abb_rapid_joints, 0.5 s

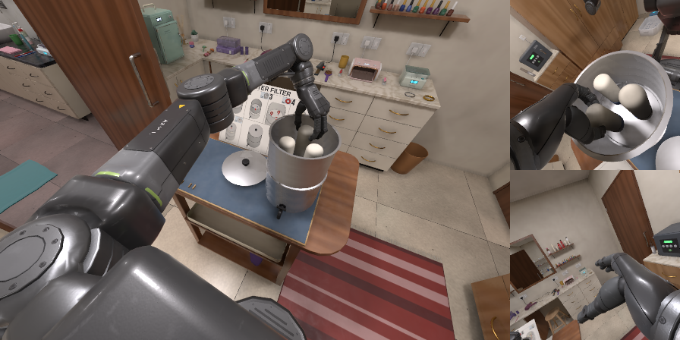R joints 12 50 70 139 -98 91 -104, 283 -369 1372, 75 60 -30, 67 -67 32, 96, tips 15 -12 123, 21 106 124, 4 106 125, -13 107 122, -28 104 102. L joints 90 18 -80 36 118 -97 -89, 571 171 1093, -1 0 -100, 34 94 0, 42, tips 15 -18 124, 23 -74 125, 7 -75 125, -10 -43 56, -22 -42 51. Torso joints 379. Base. Head 30 48. Camera 60 71 1471, 58 32 -75, 50 -87 2
T_ROB_R: MoveAbsJ [12.4,50.1,70.4,138.9,-98.3,91.1,-104.1], vmax, fine, tool0;
T_ROB_R: g_MoveTo 96.0;
T_ROB_R: Set_thumb [15.0,-12.1,123.1];
T_ROB_R: Set_index [21.1,105.7,124.2];
T_ROB_R: Set_middle [4.0,106.4,125.3];
T_ROB_R: Set_ring [-12.5,106.7,121.6];
T_ROB_R: Set_little [-28.1,104.4,102.2];
T_ROB_L: MoveAbsJ [90.1,18.3,-80.3,35.9,118.4,-96.8,-88.6], vmax, fine, tool0;
T_ROB_L: g_MoveTo 42.1;
T_ROB_L: Set_thumb [14.8,-17.5,123.8];
T_ROB_L: Set_index [23.1,-74.2,125.0];
T_ROB_L: Set_middle [6.5,-75.0,125.2];
T_ROB_L: Set_ring [-9.7,-43.1,56.0];
T_ROB_L: Set_little [-22.0,-42.0,50.9];
Set_torso [378.8];
Set_base [0.0,0.0,0.0];
Set_head [29.9,48.1];

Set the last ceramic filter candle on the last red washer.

T_ROB_R: MoveAbsJ [12.5,50.1,70.4,138.8,-98.2,91.1,-104.1], vmax, fine, tool0;
T_ROB_R: Set_thumb [14.9,-12.0,123.1];
T_ROB_R: Set_index [21.1,105.6,124.2];
T_ROB_R: Set_ring [-12.6,106.7,121.6];
T_ROB_L: MoveAbsJ [92.0,17.3,-79.5,34.3,118.2,-99.0,-87.7], vmax, fine, tool0;
T_ROB_L: g_MoveTo 50.8;
T_ROB_L: Set_thumb [14.5,-12.4,123.9];
T_ROB_L: Set_index [23.3,-79.0,125.0];
T_ROB_L: Set_middle [6.4,-80.0,125.3];
T_ROB_L: Set_ring [-9.9,-42.5,55.6];
T_ROB_L: Set_little [-21.7,-42.0,50.9];
